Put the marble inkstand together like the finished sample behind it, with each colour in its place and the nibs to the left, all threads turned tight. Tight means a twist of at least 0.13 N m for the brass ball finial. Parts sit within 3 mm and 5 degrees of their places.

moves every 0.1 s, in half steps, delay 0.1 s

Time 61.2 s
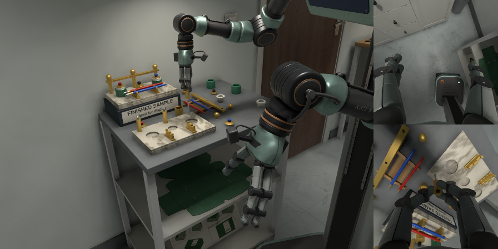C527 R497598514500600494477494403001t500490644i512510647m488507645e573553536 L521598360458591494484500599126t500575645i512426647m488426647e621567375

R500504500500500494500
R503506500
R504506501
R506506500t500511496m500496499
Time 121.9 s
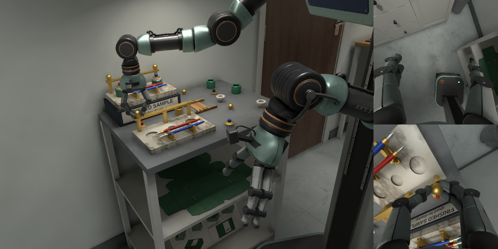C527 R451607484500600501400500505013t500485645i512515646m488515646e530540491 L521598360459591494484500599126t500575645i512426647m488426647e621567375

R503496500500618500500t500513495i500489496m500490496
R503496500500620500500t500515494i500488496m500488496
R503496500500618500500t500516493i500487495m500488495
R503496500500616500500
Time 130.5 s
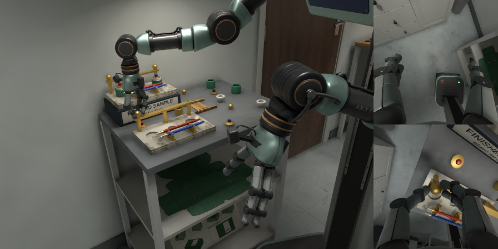C527 R451607484500600500546500589023t500479646i512518646m488520646e530539491 L521598360458591494484500599126t500575645i512426647m488426647e621567375

Rt500498500i500503500
hold
R503484500
R504466501
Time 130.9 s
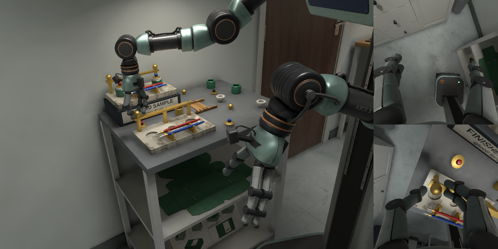C527 R450607484500600500546500589032t500475645i512524646m488523646e529539491 L521598360459591494484500599126t500575645i512426647m488426647e621567375

R508454512500494500500
R514454527500486500500
R520464551500474500500
R529476571500464500500
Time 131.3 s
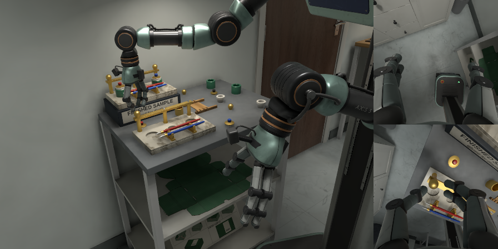C527 R451601485500600500543500590032t500475645i512524646m488524646e531541493 L521598360458591494484500599126t500575645i512426647m488426647e621567375

R533486582501462498500
R534490584501462498500
R527494570500468500500
R522496552498474499500
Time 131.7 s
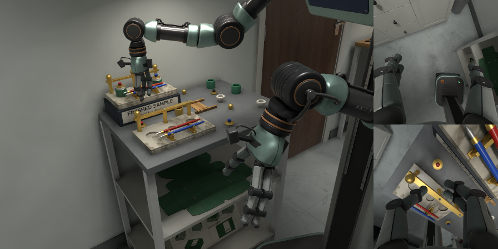C527 R457596502500600500517500599032t500475645i512524646m488524646e536545504 L521598360458591494484500599126t500575645i512426647m488426647e621567375

R514498530498484499500
R507496511500494500500
R503498500
hold
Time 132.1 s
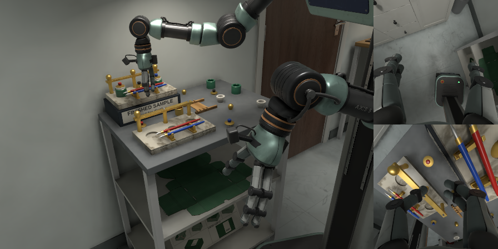C527 R460596509500600500504500600032t500475645i512524646m488524646e539546510 L521598360458591494484500599126t500575645i512426647m488426647e621567375

hold
B495497504
B483491512
B468482522
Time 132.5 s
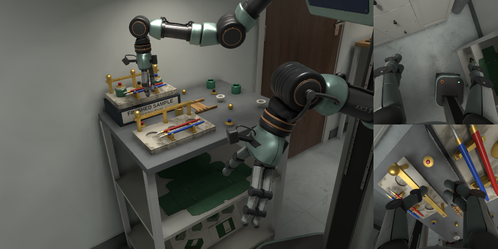C527 R460596509500600500504500600032t500475645i512524646m488524646e539546510 L521598360459591494484500599126t500575645i512426647m488426647e622567375

B456476530
B451473534
B453474533
B461478527
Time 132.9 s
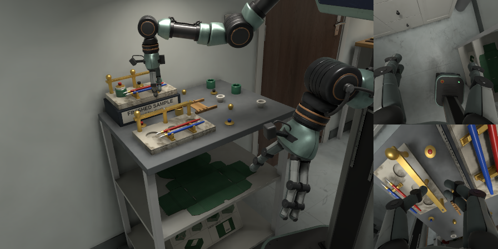C527 R469596508500600500497500600032t500475645i512524646m488524646e548547515 L542598364459591491477500597126t500575645i512426647m488426647e641567387

B476486518
hold
hold
hold
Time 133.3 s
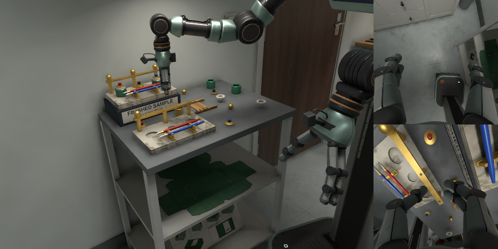C527 R476596509500600499491501600032t500475645i512524646m488524646e553546519 L557597370459590488471500596126t500575645i512426647m488426647e653567396

hold
hold
hold
hold
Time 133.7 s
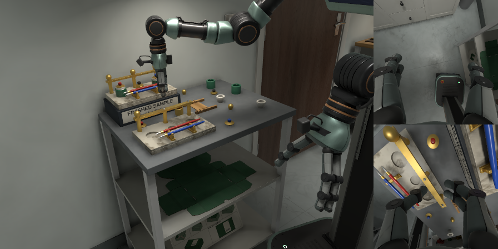C527 R474596507500600500491500600032t500475645i512524646m488524646e553546518 L555598367460591488471500596126t500575645i512426647m488426647e653567396

hold
hold
hold
hold
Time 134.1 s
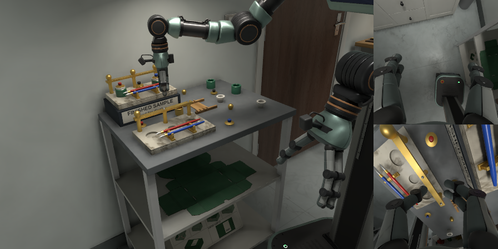C527 R475596508500600500491500600032t500475645i512524646m488524646e553546518 L556598368460591488471500596126t500575645i512426647m488426647e653567396

R504504501e498506499 L504504501e500506500
R506518502e498520499 L504518501e498520499
R504532501e498534499 L503532500e497536500
R501536498e498538499 L501536498e496540499
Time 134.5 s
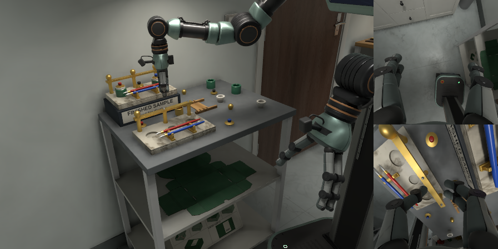C527 R475598508500600500491500600032t500475645i512524646m488524646e553548518 L556599368460591488471500596126t500575645i512426647m488426647e653569396

R498526499e497528497 L501528498e497532500
hold
R504498501
hold
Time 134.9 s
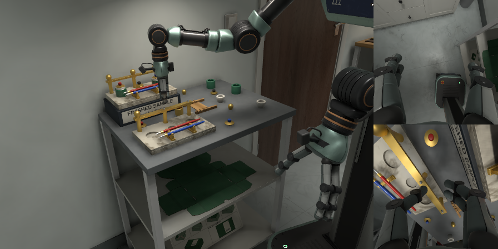C527 R474604507500600500491500600032t500475645i512524646m488524646e553554518 L555605368460591488471500596126t500575645i512426647m488426647e653575396

hold
hold
R509498518500492500500 L500500500
R519494539500484500500
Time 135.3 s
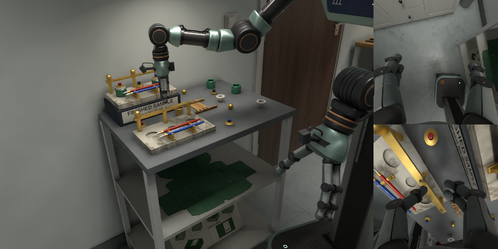C527 R475604508500600500491500600032t500475645i512524646m488524646e553554519 L556605368460591488471500596126t500575645i512426647m488426647e653575396

R532492568500476500500
R540488586500470500500
R548488608500462500500
R550488618500454500500
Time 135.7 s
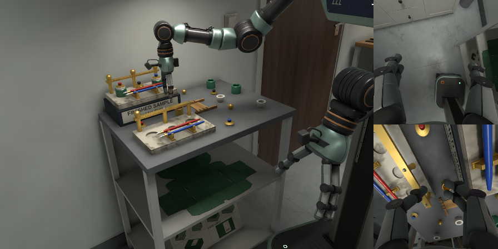C527 R480603520500600500476500597032t500475645i512524646m488524646e558555530 L555605368460591488471500596126t500575645i512426647m488426647e653575396

R544494628500448500500
R534502628500444500500
R526520631500438500500
R517536626500434500500
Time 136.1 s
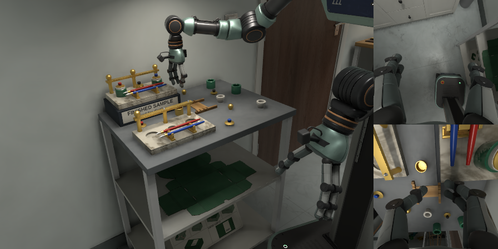C527 R488602545500600500444500583032t500475645i512524646m488524646e567550552 L556605368460591488471500596126t500575645i512426647m488426647e653575396

R513548625500432500500
R512550620500432500500
R511548606500440500500
R508542587502448501500
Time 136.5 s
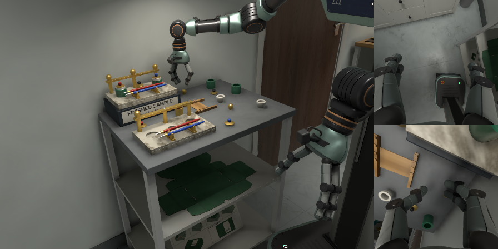C527 R491611571500600500413501549032t500475645i512524646m488524646e569543560 L556605368460591488471500596126t500575645i512426647m488426647e653575396

R505536562502462501500
R506530539502474501500
R504518517
hold
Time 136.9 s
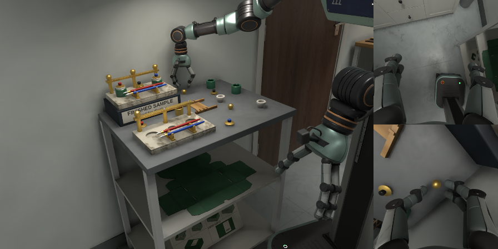C527 R492619585500600499403500523032t500475645i512524646m488524646e564541558 L555605368460591488471500596126t500575645i512426647m488426647e653575396

hold
hold
hold
hold
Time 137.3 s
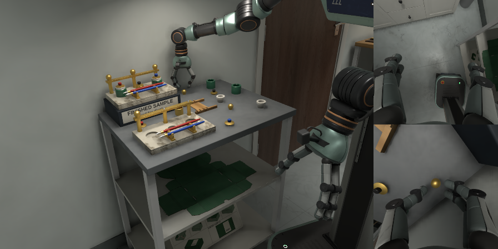C527 R492620586500600500402500521032t500475645i512524646m488524646e563541557 L556605368460591488471500596126t500575645i512426647m488426647e653575396

R503496497
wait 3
R506506500
R507516498500498500500
R505526497
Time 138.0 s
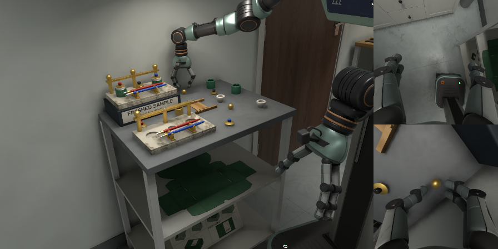C527 R492621586500600500402500521032t500475645i512524646m488524646e563541557 L556605368460591488471500596126t500575645i512426647m488426647e653575396

R504526498t500504500i500496500m500497500
R503522497t500503499i500498499
R504516498t500502500i500498500
R501506498t500504500i500496500m500495500
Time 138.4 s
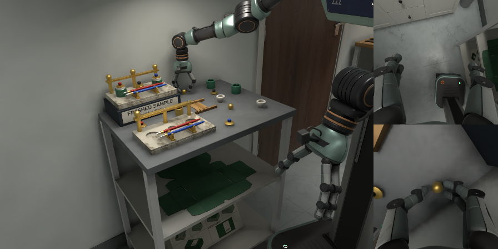C527 R492627585500600500402500520028t500477645i512522646m488522646e561542554 L555605368460591488471500596126t500575645i512426647m488426647e653575396

hold
Rt500504500m500495500
Rt500504500i500496500m500495500
Rt500504500i500496500m500495500
